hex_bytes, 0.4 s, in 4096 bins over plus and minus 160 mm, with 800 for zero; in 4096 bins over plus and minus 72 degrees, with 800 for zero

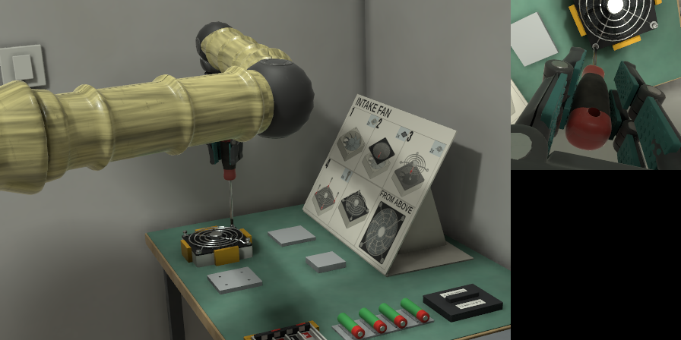R -87 433 1614, 1 100 1, -95 0 31, 31. Base. Camera 631, -2 28 96, 100 6 0

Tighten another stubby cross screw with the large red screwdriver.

7EF833802807805C5EFFF800800800
